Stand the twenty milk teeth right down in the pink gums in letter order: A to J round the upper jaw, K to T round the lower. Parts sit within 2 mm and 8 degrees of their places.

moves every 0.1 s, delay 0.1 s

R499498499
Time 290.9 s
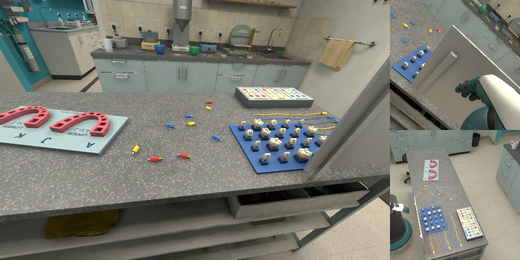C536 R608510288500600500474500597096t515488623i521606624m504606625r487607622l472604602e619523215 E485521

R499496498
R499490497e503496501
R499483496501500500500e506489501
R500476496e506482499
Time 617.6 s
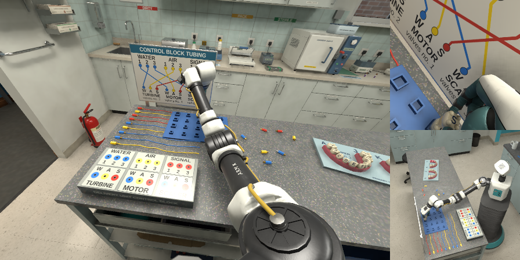C539 R508598432509600502475500597010t515528624i517561626m507544563r490541557l478542552e527586338 E454535

R523496490500481501500r499502499
R523497490500482500500
R523498490499482500500
R523498490499482501500
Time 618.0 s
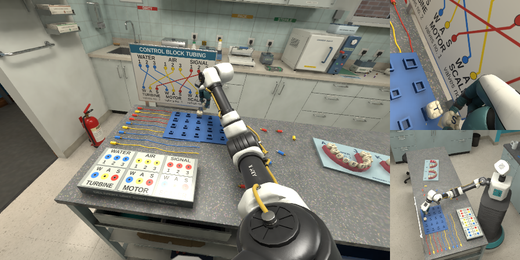C539 R518598428508600505449500586010t515528624i517561626m507545563r490543556l478542551e546586337 E454535

R523498490500482501500
R524498489500482500500
R524498490500482500500
R523499490500481501500t503515496
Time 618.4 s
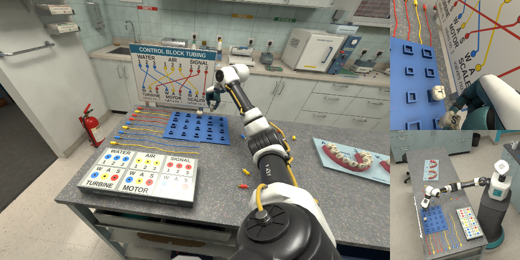C539 R528598425507600507428500569010t515528624i517562626m507545563r490543556l478542551e561579334 E454535

R523500490499481501500
R523501489499482500500
R522501489500482500500
R524501489500482500500
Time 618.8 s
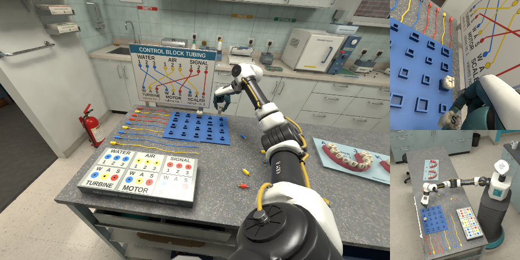C539 R538599421504600508411500546010t517527624i517561626m507545563r490543556l478542551e568573332 E454535

R523500489500482500500
R520501489500484500500
R518502490500485500500
R515501492500488499500
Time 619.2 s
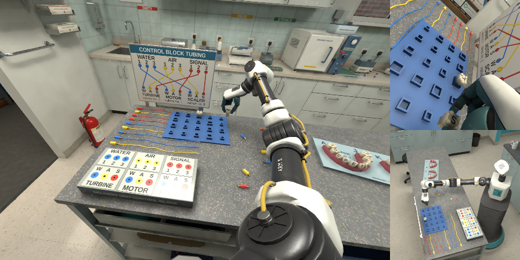C539 R547600418502600509402500522010t517527624i517561626m507545563r490543556l478542551e567570334 E454535

R510500492499491499500
R506499493499494500500
R503499494500497500500
hold
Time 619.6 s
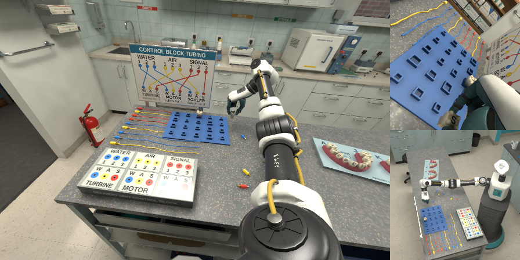C539 R553601416500600509400500507010t517527624i517561626m507545563r490543556l478542551e561567337 E454535

hold
R499498496500500500500
R499498496
hold
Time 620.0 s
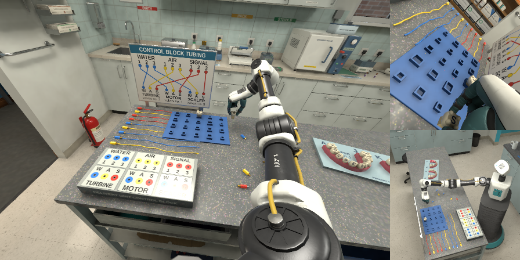C539 R553601416501600509400500506010t517527624i517561626m507545563r490543556l478542551e561567337 E454535

hold
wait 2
R499498495
hold
hold
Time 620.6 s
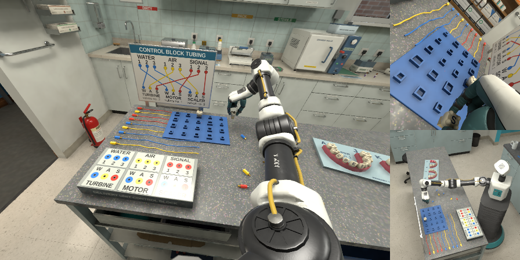C539 R553601416501600509400500506010t517527624i517561626m507545563r490543556l478542551e562568337 E454535

hold
R499498496 B499499499
B498497496
B495493491
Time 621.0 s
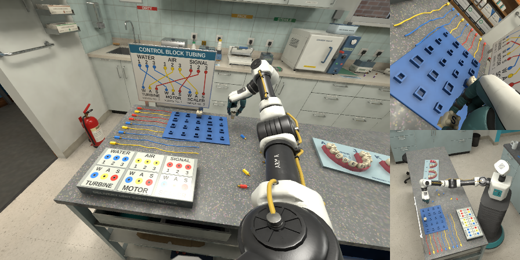C539 R553601415501600509400500506010t517527624i517561626m507545563r490543556l478542551e562568336 E454535

B492489485
B489485481
R502498496 B487481477
B485478472
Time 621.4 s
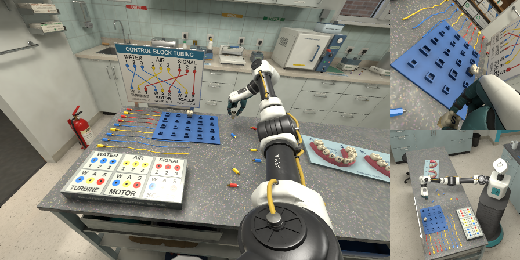C539 R553601415501600509400500506010t517527624i517561626m507545563r490543556l478542551e561568337 E454535

B482476468
B480474465
B479471462
B477469459
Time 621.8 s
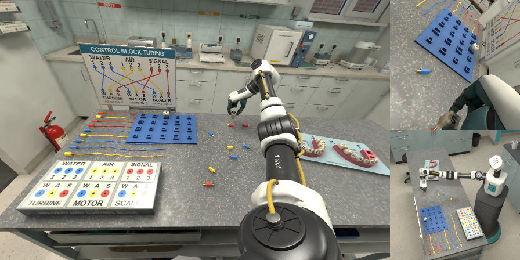C539 R553601415501600509400500506010t517527624i517561626m507545563r490543556l478542551e560568337 E454535

B475468457
B474466456
B474465455
B474465454
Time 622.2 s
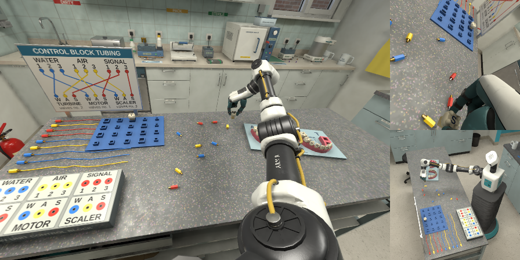C539 R553601415500600509400500506010t517527624i517561626m507545563r490543556l478542551e559568337 E454535

B474466454
B474466455
B476467457
B476468457
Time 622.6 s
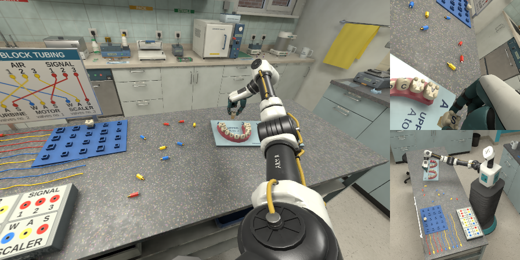C539 R553601415500600509400500506010t517527624i517561626m507545563r490543556l478542551e563568336 E454535

B478470460
B479472463
B481475467
B483477470
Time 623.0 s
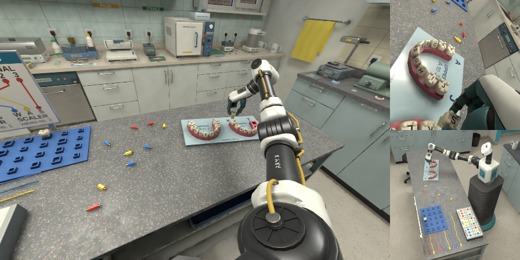C539 R553601415500600509400500506010t517527624i517561626m507545563r490543556l478542551e559568336 E454535

B486480474
B488483478
B490487482
B493490487
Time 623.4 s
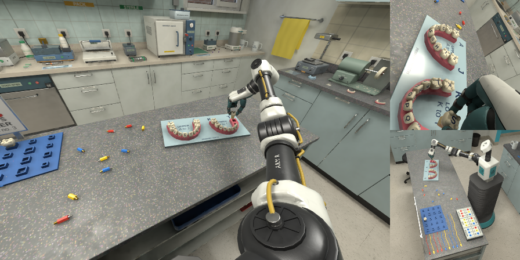C539 R552601415500600509400500506010t517527624i517561626m507545563r490543556l478542551e561568336 E454535

B496494492
hold
hold
hold
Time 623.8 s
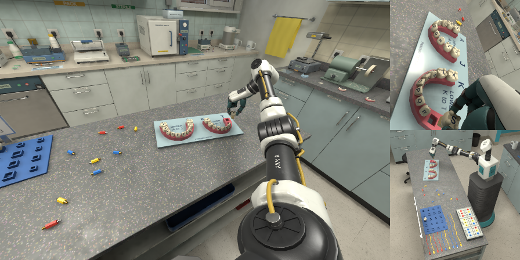C539 R552601415500600509400500506010t517527624i517561626m507545563r490543556l478542551e562568336 E454535

hold
hold
hold
hold
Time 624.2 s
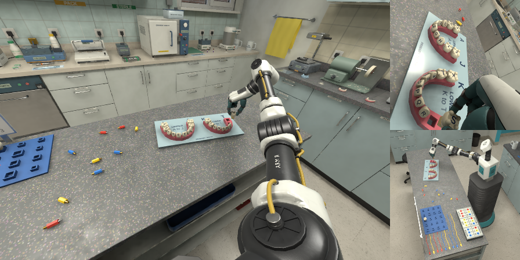C539 R553601415500600509400500506010t517527624i517561626m507545563r490543556l478542551e563568336 E454535

hold
R496502495
R493506495
R495508495
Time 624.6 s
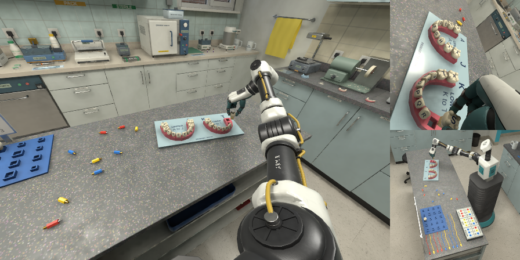C539 R552602415501600509400500506010t517527624i517561626m507545563r490543556l478542551e564568336 E454535

R498508496
R500507497
R499505496
hold
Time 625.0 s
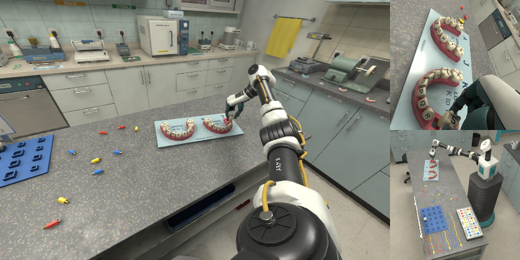C539 R551606415501600509400500506010t517527624i517561626m507545563r490543556l478542551e566570334 E454535

R500499497
R500498497
hold
hold
R499500497
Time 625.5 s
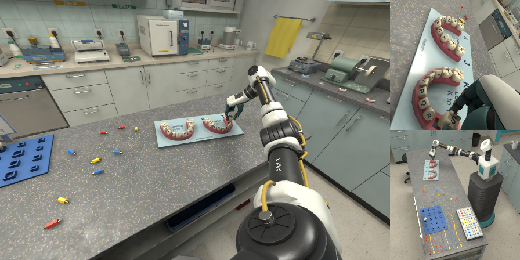C539 R551607415501600509400500506010t517527624i517561626m507545563r490543556l478542551e566570334 E454535

R499503497
R499504497
R500504496
R500504496
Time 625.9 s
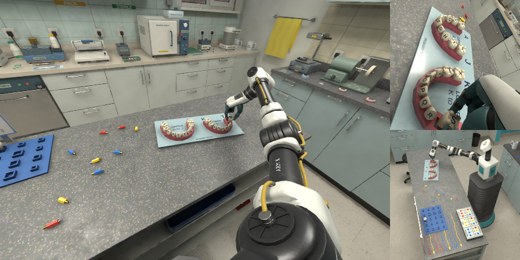C539 R551608415501600509400500506010t517527624i517561626m507545563r490543556l478542551e566571334 E454535

R500503497
R499503497
R499504496
R500504496
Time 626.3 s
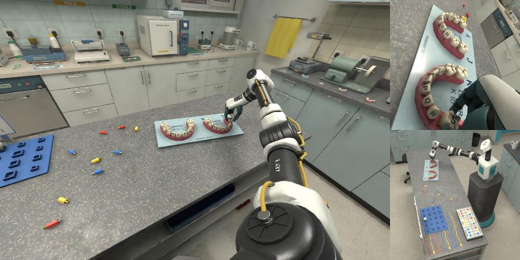C539 R551611415501600509400500506011t517527624i517561626m507545563r490543556l478542551e566572334 E454535

R500504497
R499504497
R499503497
hold
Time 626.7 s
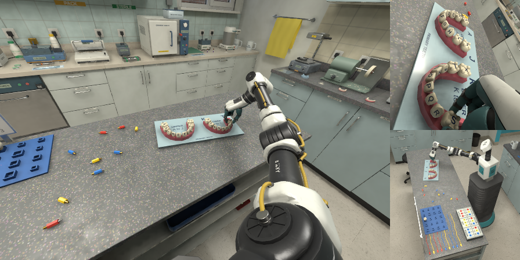C539 R551613415501600509400500506011t517527624i517561626m507545563r490543556l478542551e566572334 E454535

hold
Rt501511497i501488496
R499498497t500503499i500497499
R499496497t500499500i500501500
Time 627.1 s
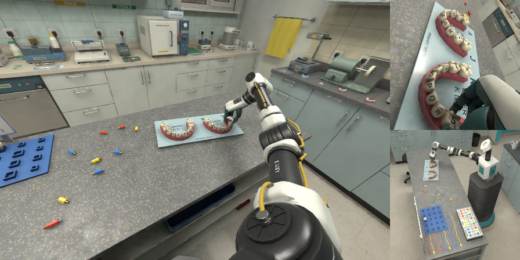C539 R551614415500600509400500506011t517527624i517561626m507545563r490543556l478542551e566573334 E454535

R499492497t500497500i500504500
R499485497t500495500i500506500m500500501
R499480497500501500500t500486500i500517499m500499505r500499502l500500503
R496479499500504500500t499490500i499514500m500498507r500498506l501498505
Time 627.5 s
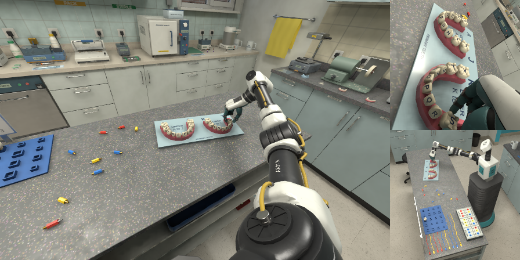C539 R551611415500600509400500506016t516524624i516565626m507545563r490543556l478542551e566572334 E454535

R492482501500507500500t499495500i499509500m500498508r500499504l500499503
R488486503500511500500i499502500m500500506r500499506l501498505
R485490506501514500500m500501504r500499505
R483493507501517500500m500501503
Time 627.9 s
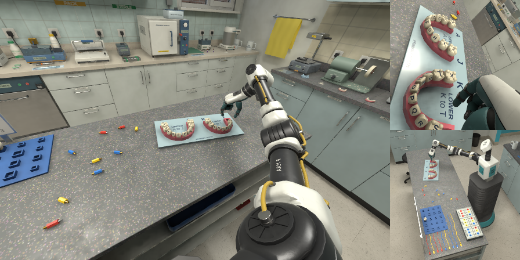C539 R548604417501600508401500516030t516515624i515578626m507543571r490541561l478540556e567571334 E454535

R482495508500518500500r500500502l500500502
R481495508500518500500r500500501
R479496508501518501500
R480496507501518500500
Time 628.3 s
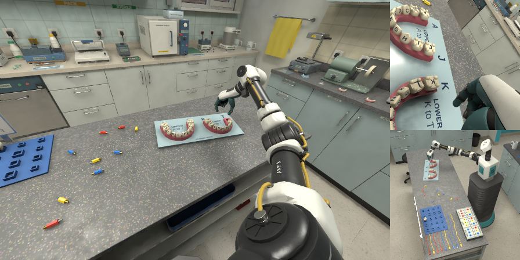C539 R540602421504600507409501541030t516515624i515578626m507544574r490541565l478539559e568573333 E454535

R481497506500519500500
R480497505500519500500
R480497504501518500500
R479497504501518500500
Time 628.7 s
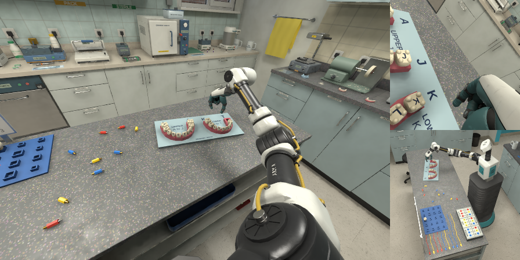C539 R532602424506600506424501565030t516515624i515578626m507544574r490540566l478539560e564578333 E454535

R480498503501518500500
R479499502500518500500
R479499501500518500500
R479499500500519500500
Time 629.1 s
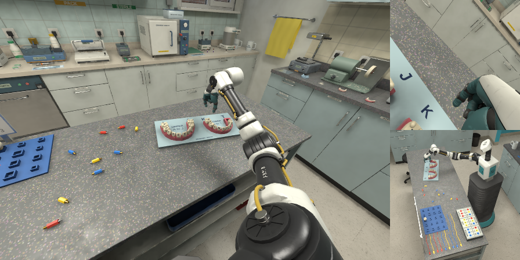C539 R523601427507600505444500583030t516515624i515578626m507544574r490540566l478539560e555585335 E454535

R480499499501519499500
R479500498501518499500
R478500497500518500500
R478501497500518500500
